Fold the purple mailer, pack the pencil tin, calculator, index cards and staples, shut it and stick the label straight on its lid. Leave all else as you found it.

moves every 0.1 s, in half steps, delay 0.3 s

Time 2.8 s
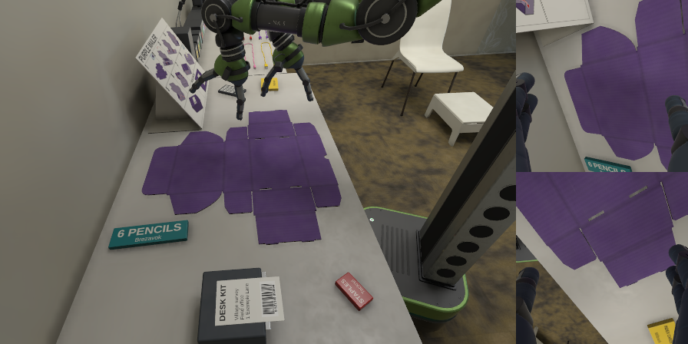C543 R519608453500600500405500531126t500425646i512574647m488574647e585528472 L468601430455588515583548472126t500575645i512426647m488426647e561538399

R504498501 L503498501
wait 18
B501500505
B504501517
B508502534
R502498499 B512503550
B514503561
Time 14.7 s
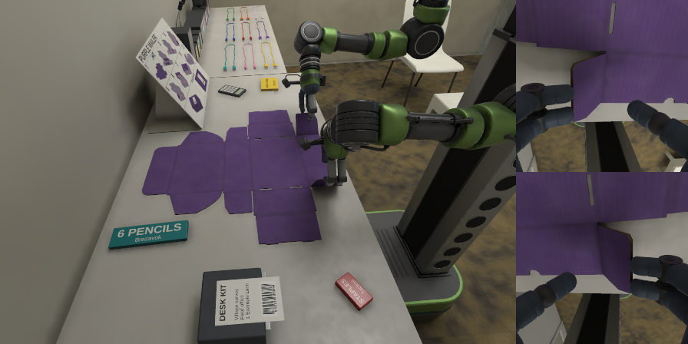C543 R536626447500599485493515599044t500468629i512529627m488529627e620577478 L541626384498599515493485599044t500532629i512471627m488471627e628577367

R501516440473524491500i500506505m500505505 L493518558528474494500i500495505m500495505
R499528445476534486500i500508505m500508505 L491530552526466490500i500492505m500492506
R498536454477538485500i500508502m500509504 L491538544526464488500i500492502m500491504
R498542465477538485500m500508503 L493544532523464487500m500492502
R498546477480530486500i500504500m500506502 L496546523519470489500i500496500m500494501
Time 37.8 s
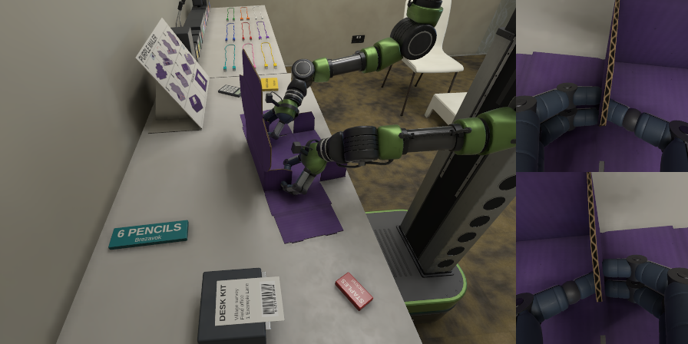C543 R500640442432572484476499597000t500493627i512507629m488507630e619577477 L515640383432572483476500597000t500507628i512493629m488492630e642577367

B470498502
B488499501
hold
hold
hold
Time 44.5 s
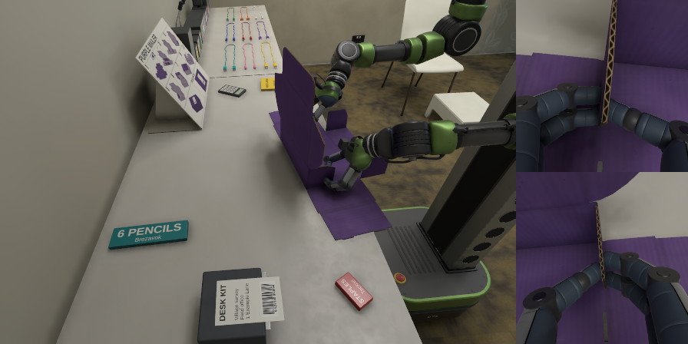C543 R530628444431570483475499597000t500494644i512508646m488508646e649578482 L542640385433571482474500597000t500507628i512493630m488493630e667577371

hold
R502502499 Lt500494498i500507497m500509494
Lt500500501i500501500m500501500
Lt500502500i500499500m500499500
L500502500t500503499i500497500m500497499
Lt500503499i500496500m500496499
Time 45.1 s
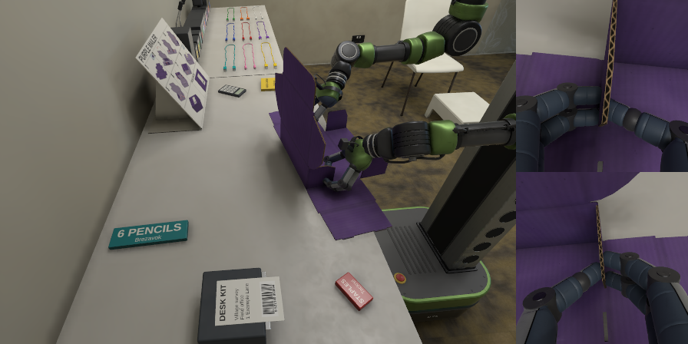C543 R530628444431570483475499597000t500494644i512508646m488508646e649578482 L542640385432571482474500597000t500507628i512493630m488493630e667577371

Lt500508500i500491500m500492500
Lt500515501i500485500m500484501
Lm500481501
Lt500509501m500482501
L502500499m500487500
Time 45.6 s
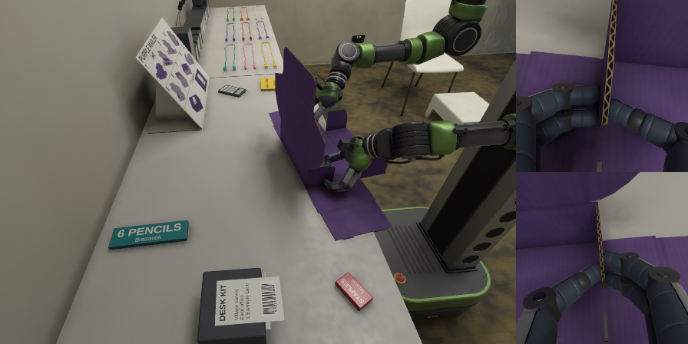C543 R530628444431570483475499597000t500494644i512508646m488508646e649578482 L542640386433572482474500597007t500512628i512488630m488489629e667577371

hold
Lm500496501
Rt500523486i500479489
Lm500500502
Lm500502502
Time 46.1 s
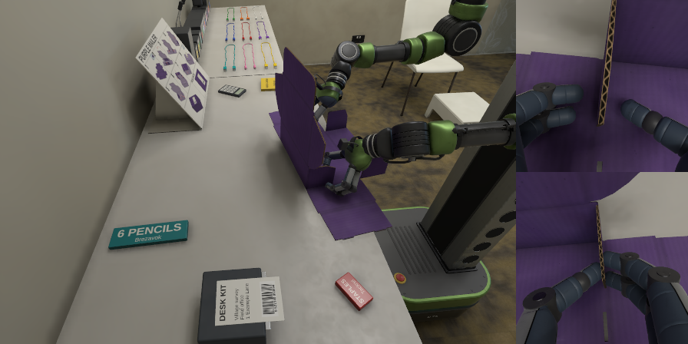C543 R530628444431570483475499597000t500494644i512508646m488508646e649578482 L542640386433572482474500597036t500526629i512475630m488469629e667577371

Lm500503502
L503498501m500504502
L505496502m500504502
L514488503m500505501
L526474507m500505501
L539460509m500503500
L549448512m500501499
L560442512497500503500
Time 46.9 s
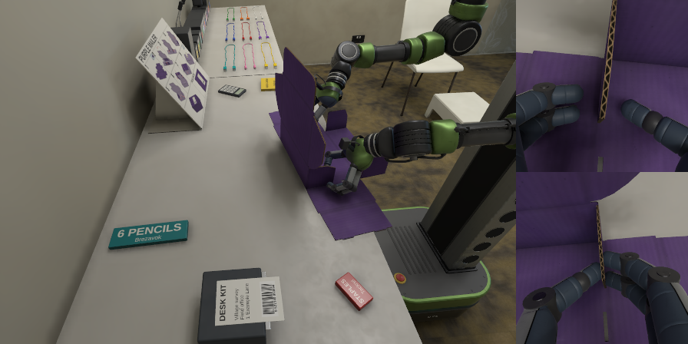C543 R530628444431570483475499597000t500494644i512508646m488508646e649578482 L543639386433572482474500597034t500526629i512475630m488473632e668577371

L571438512494500507500
L586440515490500512500
L601440519490500519500
L608452522492500524500
L611474525497500527500
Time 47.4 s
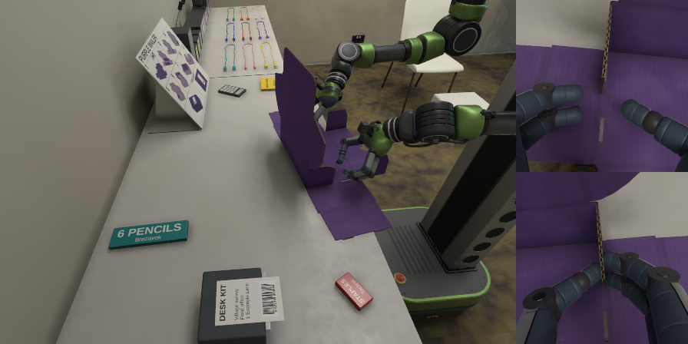C543 R530628444431570483475499597000t500494644i512508646m488508646e649578482 L554629388432570481474502597034t500526629i512475630m488475631e679576369

L594500525500502523500
L566520518502502518500
L534528511504502511500
L510526505
L496516501501500504500
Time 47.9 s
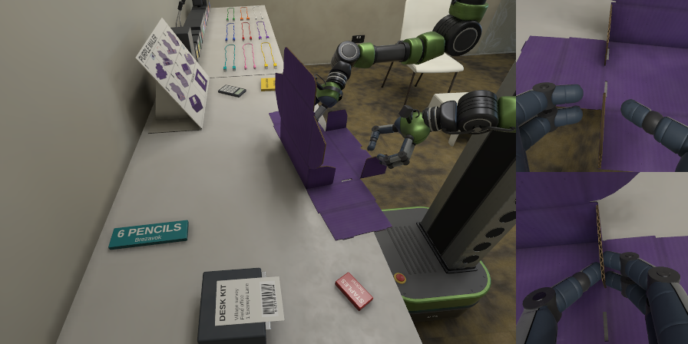C543 R530628444431570483475499597000t500494644i512508646m488508646e649578482 L574623393422559478474502597034t500526629i512475630m488475631e698568357

L494508500
hold
hold
hold
L498502501t500496500i500504501m500504500
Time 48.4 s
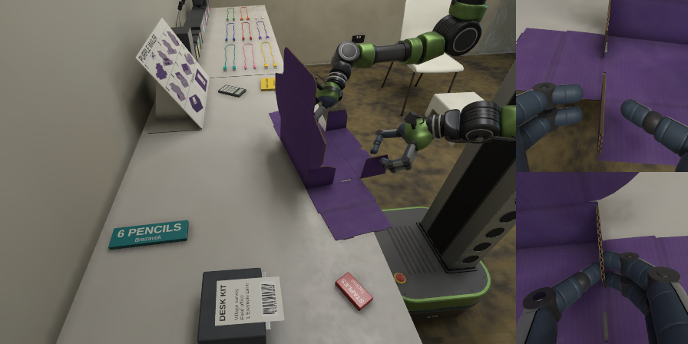C543 R530628444431570483475499597000t500494644i512507646m488508646e649578482 L575626393419555479474499597034t500526629i512475630m488475631e699567353

L496506499t500495500m500505500
R500500500 L488512496t500495500i500505500m500505500
L481516494t500495500i500505500m500505500
Rt500522487i500478488m500479489 L479518495499500498500t500495500i500505500m500505500
R500500500 L479514495t500495500i500505500m500505500
L486512497t500495500i500505500m500505500
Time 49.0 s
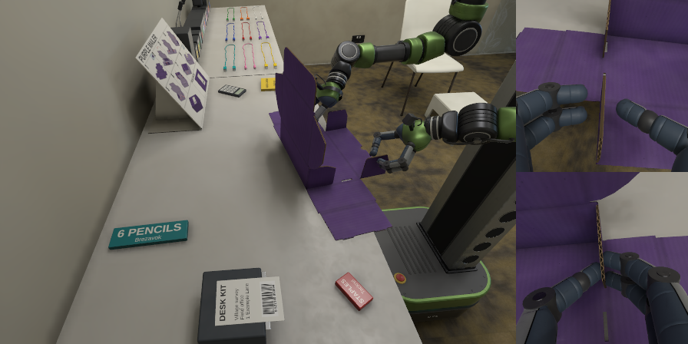C543 R530628444431570483475499597000t500494644i512508646m488508646e649578482 L574628393419555479474499597024t500521629i512479631m488480631e698568354

Lt500495500i500505500m500505500
Lt500495500i500505500m500505500
L500500500t500495500i500505500m500505500
Lt500495500i500505500m500505500
Lt500495500i500505500m500505500
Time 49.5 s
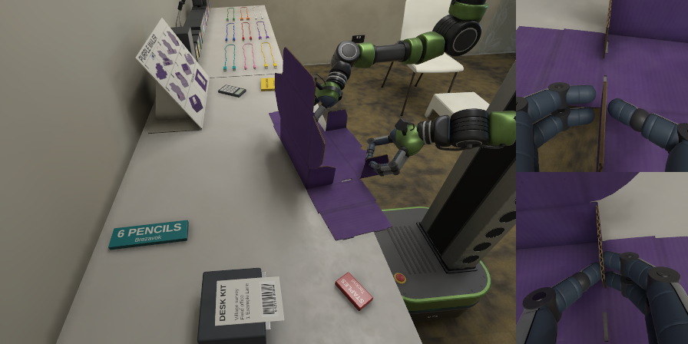C543 R530628444431570483475499597000t500494644i512507646m488508646e649578482 L571630392420556479474500597009t500513629i512487631m488487631e696569358

Lt500498500i500506500m500505500
Lt500494496i500505497m500504497
Lt500488490i500509493m500509493
L500500500502500499500t500483485i500512490m500512490
L498500501502500495500t500484487m500511492
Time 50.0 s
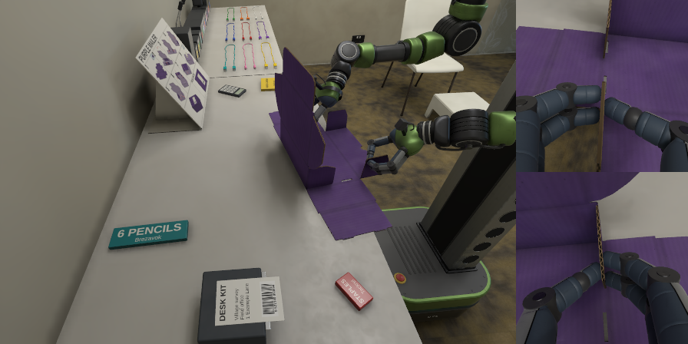C543 R530628444431570483475499597000t500494644i512507646m488508646e649578482 L571630392420556479474500597000t500509630i512492632m488493632e696570358

L496502499503500490500i500513492m500512493
L491502499504500482500t500485489
L487502498507500472500
L484502497508500465500
L481504494511500460500
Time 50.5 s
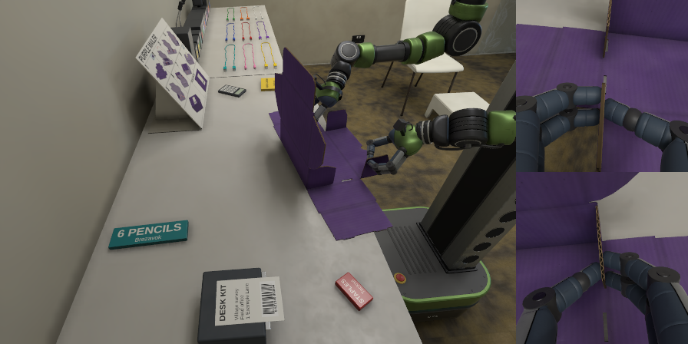C543 R530628444431570483475499597000t500494644i512507646m488508646e649578482 L570631392422559479474499597000t500507628i512493630m488493630e695570359

L478504493510500458500
L478506493511502455500
L476508494511502455500
L477510496511502455500
L477512496511500455500
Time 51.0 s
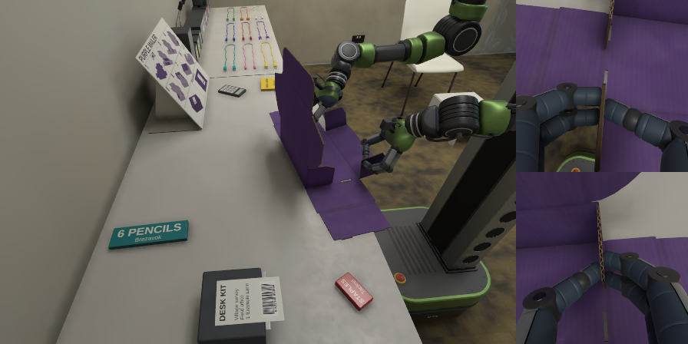C543 R530628444431570483475499597000t500494644i512508646m488507646e649578482 L567631391438577483474500596000t500507627i512493629m488493630e690572365

L478514493511500455500
L478516493511500455500
L479518495511500455500t500486490i500512494m500513492
L481520494511500455500
L481522494512502457500
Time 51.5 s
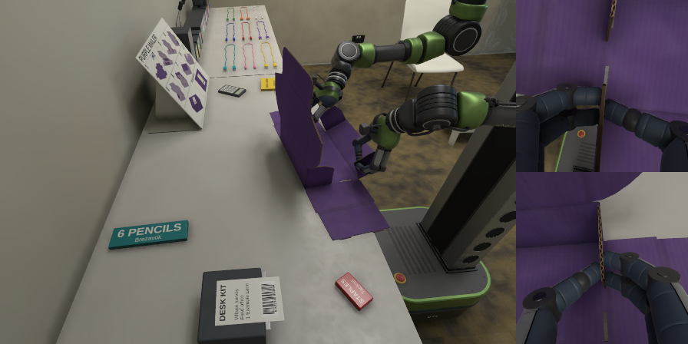C543 R530628444431570483475499597000t500494644i512508646m488507646e649578482 L563631391463592490474500596000t500507627i512492629m488493630e676576370

L483524494511502460500
L483526495508502465500
R500502500499500503500 L483528495507500474500
R500502500498500507500 L483532495505500483500
R500502500497500514500 L485536495
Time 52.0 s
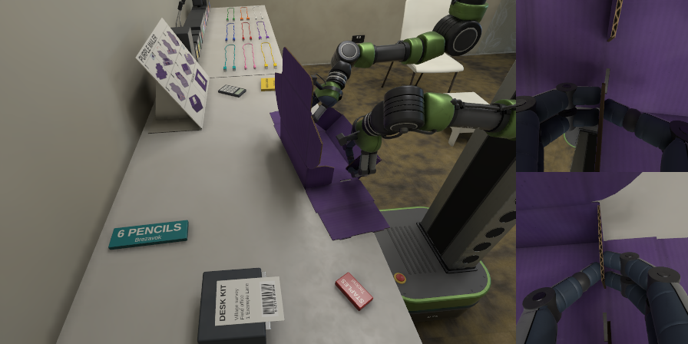C543 R530628444431570483475499597000t500494644i512508646m488507646e649578482 L560633389490599497474500597000t500507627i512492629m488492629e657578372

R502504499495500521500 L487538494
R503504501493500526500 L490540495t500487493i500514492m500514493
R503502501493500528500 L492538496
R503500501494500524500 L496532499
R503500501496500518500 L500526500i500515490
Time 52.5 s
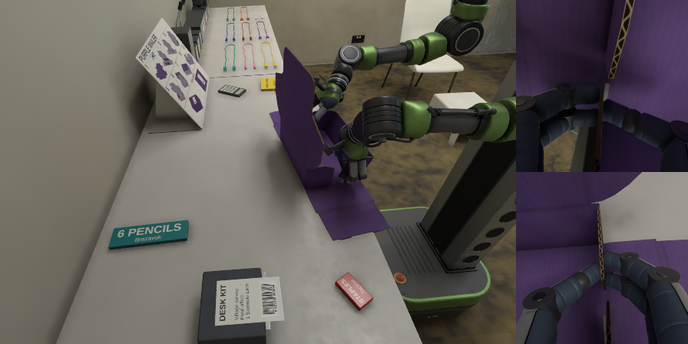C543 R530628444426565482475499597000t500494644i512507646m488507646e651578482 L556638388500600500474501597000t500506626i512492631m488492629e647577372

hold
hold
hold
hold
Rt500520490i500480489m500482491 Li500515488
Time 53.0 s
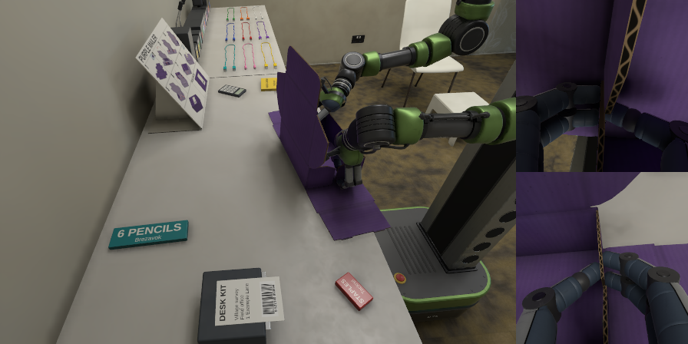C543 R530628444419554480475499597000t500493644i512507646m488507645e655577482 L554641388501600500474501597000t500506627i512492631m488492629e644576372

R500498500499500503500t500515493i500484491m500486493
R499498498497500503500t500511495i500487493m500489495
R499498498498500505500t500509496i500489494m500491496
R499498498496500508500t500508497i500490495m500492497
R500498500498500511500t500507498i500492496m500494498
R500498500496500512500m500495498
R500498500498500511500t500507498i500493497m500496499
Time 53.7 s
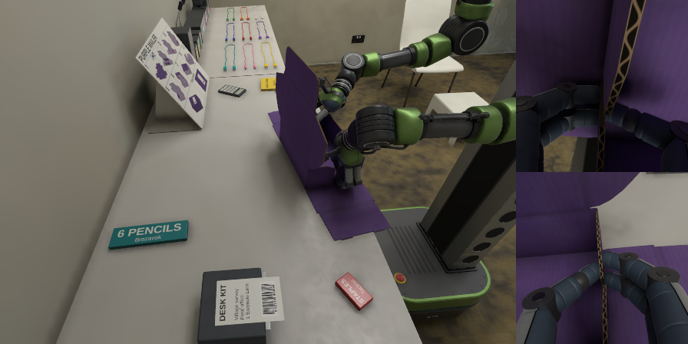C543 R530628444418553479475499597000t500492645i512507646m488507645e655577482 L554642388500600500474501597000t500506627i512492631m488492629e644576372

R500498500497500510500t500506497i500494497
R500500500498500507500 Lt500488493i500516487m500513494
hold
Rt500506498i500494497m500497499
hold
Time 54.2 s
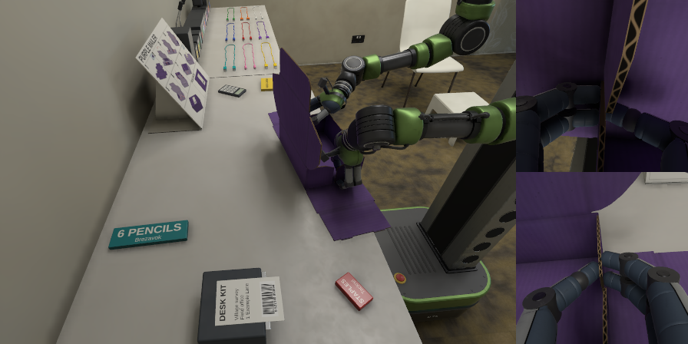C543 R530628444414547478475499597000t500491646i512507646m488507645e656577482 L554642388500600499474501597000t500506627i512492631m488492629e644576372

hold
Ri500495498
L506506500
R502500499499500503500 L504502501
R502500499499500504500 L504500501t500488494i500516486
R502500499498500507500 L504500501
R502500499497500510500 L504500501
R502502499498500511500
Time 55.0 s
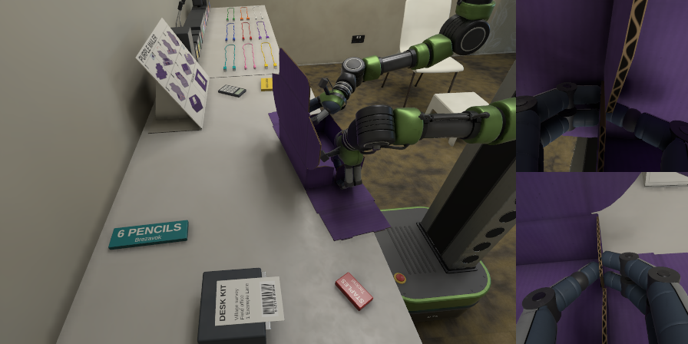C543 R530628444414545478475499597000t500491646i512507646m488507646e656577482 L554641388500600500474501597000t500507627i512492631m488492629e644576372

R502502499498500513500
R502502499498500511500
hold
R502504499498500507500
hold
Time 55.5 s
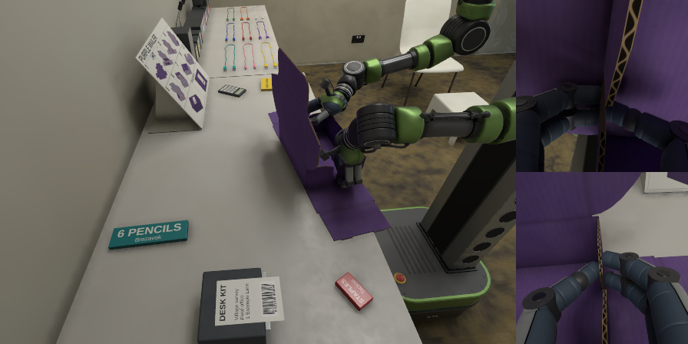C543 R530627444411540477475499597000t500491646i512507646m488507646e656577482 L554641388500600499474501597000t500507627i512492631m488493630e644576372

hold
Li500517486
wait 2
Rt500513493i500490495m500492497 Lt500494497i500509493m500506497
Rt500522487i500483491m500486493 Lt500499500i500501500m500501500
Rt500527483i500479488m500481490 Lt500502500i500499500m500499500
Rt500525484 Lt500503500i500497500m500497500
Rt500525485 Lt500504500i500497499m500496500
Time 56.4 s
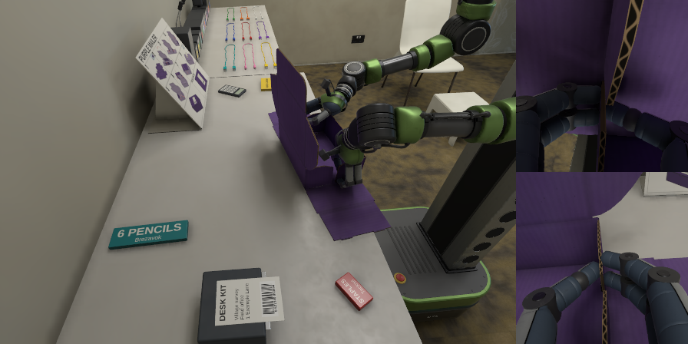C543 R529627444411538477475499597000t500491646i512507646m488507646e656577482 L554641388500600500474501597000t500507628i512492631m488493630e644576372

Lt500508500i500492499m500492500
Lt500516501i500484500m500485501
Lt500523505i500478503m500478504
Lt500521511i500480509m500480509
Lt500514510m500487508
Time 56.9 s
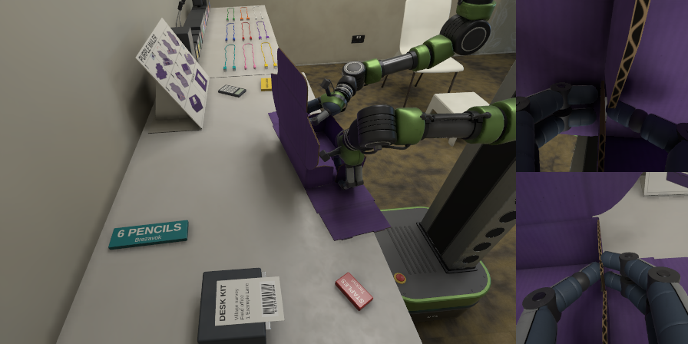C543 R529627444411539477475499597000t500493645i512507645m488507645e656577482 L554641388500600500474500597011t500514628i512486630m488486630e645576372

Lt500509508i500492507m500491507
Lt500510505i500494504m500493504
L503506501499500498500t500511504i500494504m500493504
Lt500510503i500494503m500494503
Lt500509502m500494502
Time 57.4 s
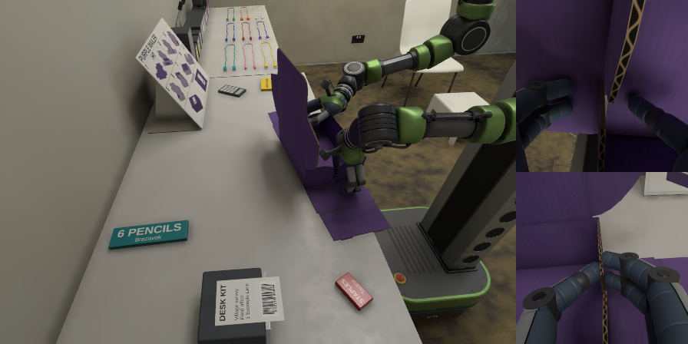C543 R529627444411539477475499597000t500493645i512507645m488507645e656577482 L554640388499600500474500597054t500535639i512463640m488464640e645576372

Lt500508501i500495502
R504506499 Li500495501
L504510499m500495501
L504504499t500504500
L504492499i500494501
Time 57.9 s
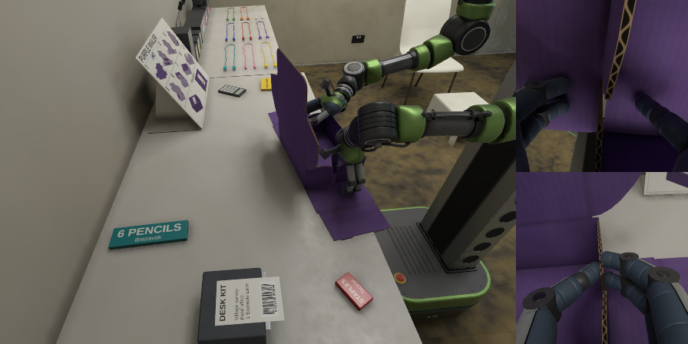C543 R529627444411539477475499597000t500493645i512507645m488507645e656577482 L554640388500600500474500597065t500543642i512461642m488460642e644576372

L504472499t500502499
L504446501t500497499m500498500
L504422499501502502500t500495499i500502499m500502499
L509410497504506505500i500504499m500503499
L519404487509512512500i500504499m500503499
L532404476513520519500
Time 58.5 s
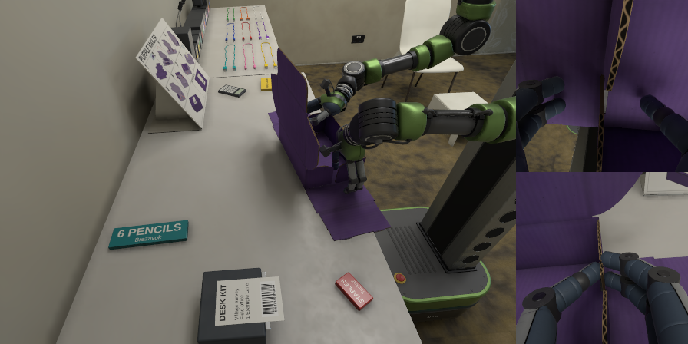C543 R529627444411539477475499597000t500493645i512507645m488507645e656577482 L554636388500600500474500597073t500546641i512455643m488456643e645576372

L547416459516524526500
L558436444518524532500
L566462431520522537500
L571488421520518542500
L573512414517514545500
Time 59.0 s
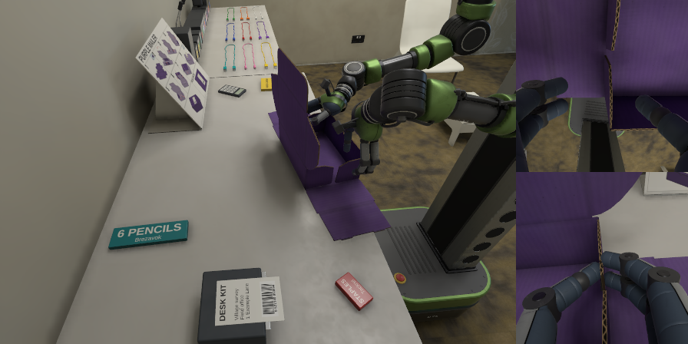C543 R529627444411539477475499597000t500493645i512507645m488507645e656577482 L558618385491599506483492598066t500542641i512459642m488459642e651577371

L574532411515508546500
L573548409511502547500
L569562411507498549500
L565572415503494550500
L558580421499490549500
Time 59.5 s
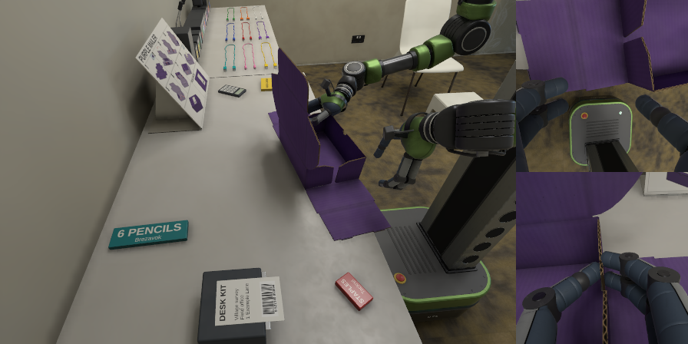C543 R529627444411539477475499597000t500493645i512507645m488507645e656577482 L571615370465591521500477597066t500542641i512459642m488459642e669577376

L551584430494486549500
L542586440489482547500
L530584453487480545500
L519580465484480544500
L506572481484480542500
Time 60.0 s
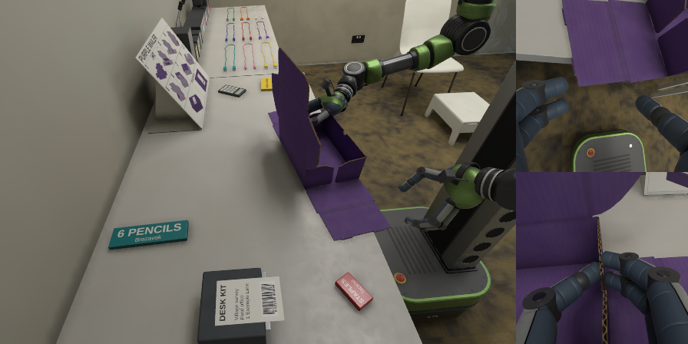C543 R530627444411539477475499597000t500493645i512507645m488507645e656577482 L583629353436573522505475597066t500542641i512459642m488459642e674575387

L495564493480478539500
L488550502482480532500
L486536507486484524500
L490522508491488516500
L494512507
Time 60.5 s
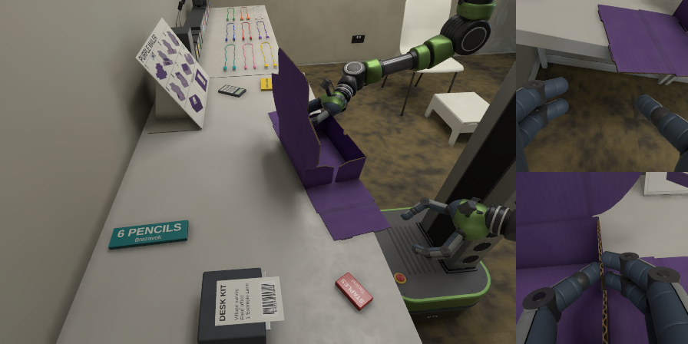C543 R530627444411539477475499597000t500493645i512507645m488507645e656577482 L586644346414551506497485599066t500542641i512459642m488459642e670575391

hold
hold
hold
hold
hold
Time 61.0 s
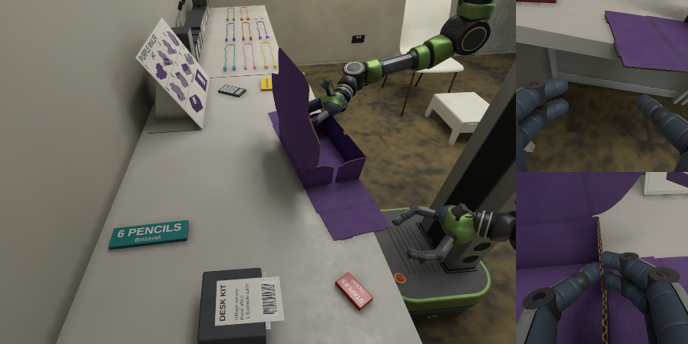C543 R530627444411539477475499597000t500493645i512507645m488507645e656577482 L584648346409540495491491599066t500542641i512459642m488459642e671575391

L495500498
L488500496
L475498490498502501500
L464498488
L457496486500502500500
L453492489504502499500
L459478494511502496500
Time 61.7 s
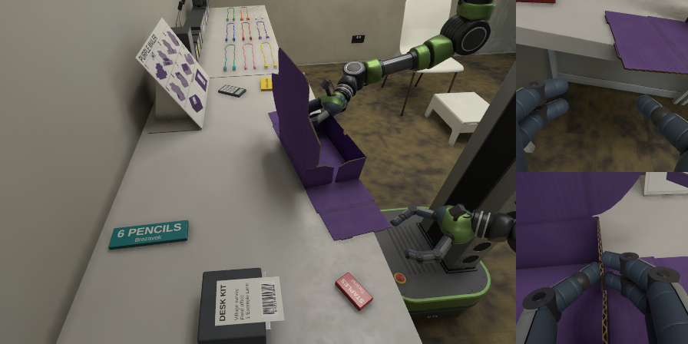C543 R530627444411539477475499597000t500493645i512507645m488507645e656577482 L583648346409541495491491599066t500542641i512459642m488459642e671575390

L467462502521506492500
L477446513530508489500
L483438523536510487500
L485436533539512486500
L485440542543512484500
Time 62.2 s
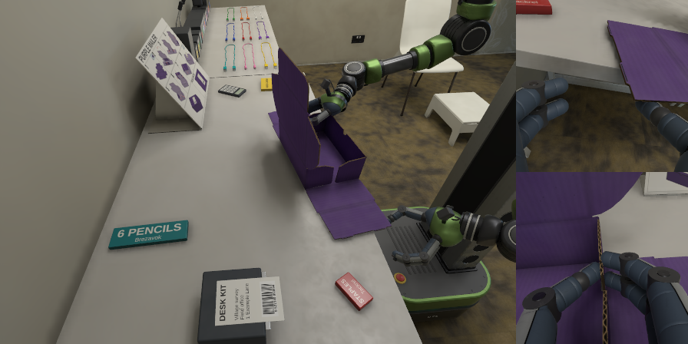C543 R530627444411539477475499597000t500493645i512507645m488507645e656577482 L574646344409542499492487599066t500542641i512459642m488459642e670576384

L484446550543514484500
Rt500525484i500480489m500482491 L484450555543514484500
L482454562543512484500
L484458566543512482500
L484462572539510484500
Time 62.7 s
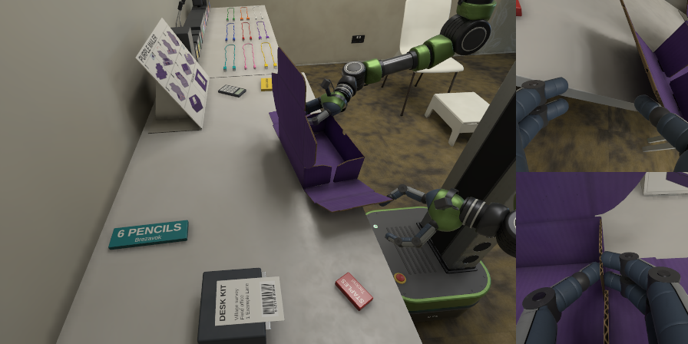C543 R529627444411539477475499597000t500493645i512507645m488507645e656577482 L571634351415549518497461592065t500541641i512459642m488459642e670576383

L484468574537508484500
L484474574531504486500
L486480571529502485500
L486486573525500487500
L486490573520500486500
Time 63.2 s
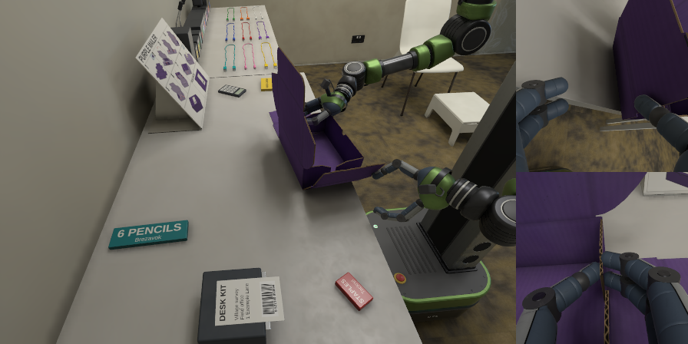C543 R529627444411539478475499597000t500493645i512507645m488507645e656577482 L568626364423550538498437578065t500541641i512459642m488459642e671576382

L488492571516500486500
L487494569513500484500t500502501
L487494562509502484500
L486494561506504483500
L486496554501508480500
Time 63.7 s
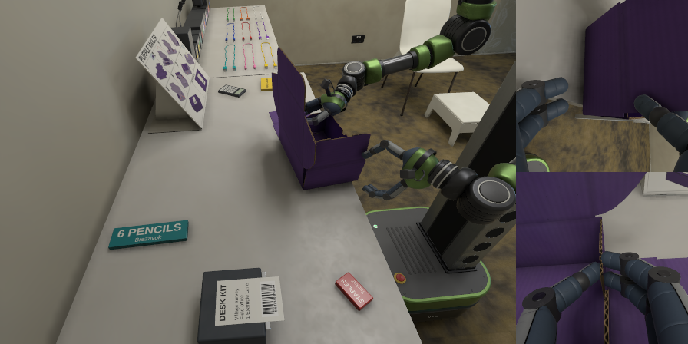C543 R529627444411539478475499597000t500493644i512507645m488507645e656577482 L565623379428551547491426566065t500541641i512459642m488459642e676576381

L487500547494510479500t500504500
L488502536487514477500
L490504525480516473500
L491506516473518472500
L491506512470518471500
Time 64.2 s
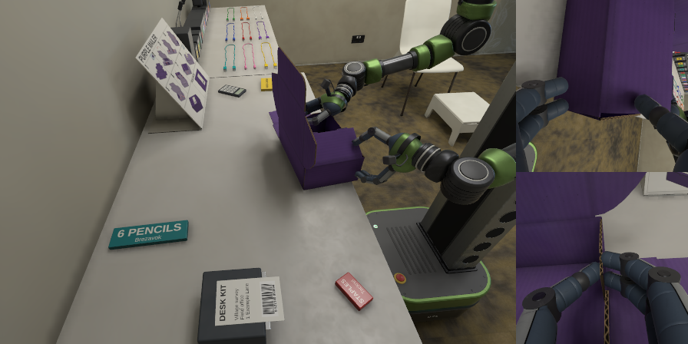C543 R529627444411539477475499597000t500493645i512507645m488507645e656577482 L562622390436557552484424564066t500542641i512459642m488459642e677576378

L491508510467518469500t500499500
L493508509467516467500
L493508509467514467500t500498500
L493510509467512467500
L492510507465510468500
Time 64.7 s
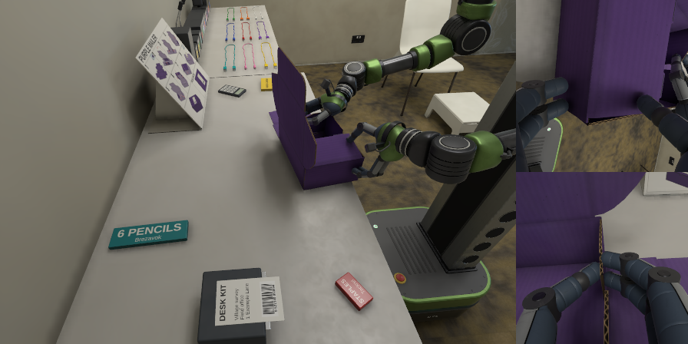C543 R529627444411539477475499597000t500493645i512507645m488507645e656577482 L561623394455576547479440577067t500544641i512459642m488459642e672577375

L494512507466510470500t500499500
L494512507464506473500t500499500
L496512506465504474500
L496508506470502481500
L498506505478502487500
